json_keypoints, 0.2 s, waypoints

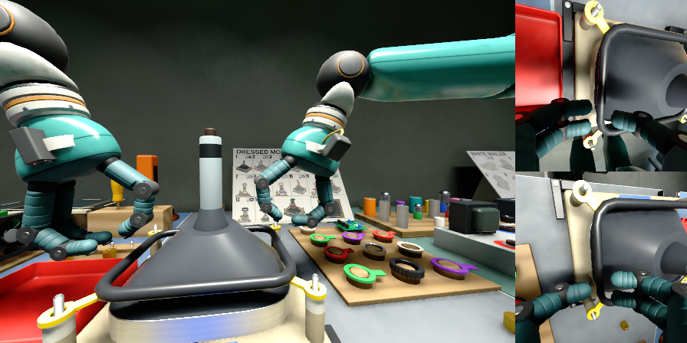R 438 -82 110, 3 37 -93, -1 93 37, 20, tips 0 -19 129, 12 18 130, -12 18 130. L 401 131 106, 2 -36 -93, 0 -93 36, 19, tips 0 19 129, 12 -17 130, -12 -18 130. Base. Head -7 2. Camera 183 -11 197, 99 -12 -4, -12 -99 0
{"right": {"points": [434.6, -127.0, 221.6, 437.8, -100.6, 103.0, 437.5, -64.0, 117.7], "thumb": [0.0, -19.0, 129.5], "index": [11.5, 17.7, 130.3], "middle": [-11.5, 17.5, 130.3]}, "left": {"points": [399.1, 174.4, 217.9, 401.4, 113.0, 113.0, 401.3, 149.5, 98.9], "thumb": [0.0, 18.8, 129.1], "index": [11.5, -17.3, 130.2], "middle": [-11.5, -17.6, 130.1]}, "base": [0.0, 0.0, 0.000], "head": [-0.121, 0.036]}

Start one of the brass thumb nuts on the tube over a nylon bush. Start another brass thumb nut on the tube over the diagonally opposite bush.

{"right": {"points": [436.7, -112.6, 243.3, 437.7, -103.1, 122.1, 437.2, -64.3, 131.7], "thumb": [0.0, -18.9, 129.5], "index": [11.5, 17.8, 130.3], "middle": [-11.5, 17.7, 130.3]}, "left": {"points": [400.3, 161.5, 240.2, 401.5, 114.5, 128.1, 401.2, 152.6, 118.9], "thumb": [0.0, 18.7, 129.1], "index": [11.5, -17.4, 130.2], "middle": [-11.5, -17.7, 130.1]}, "base": [0.0, -0.2, 0.000], "head": [-0.120, 0.037]}
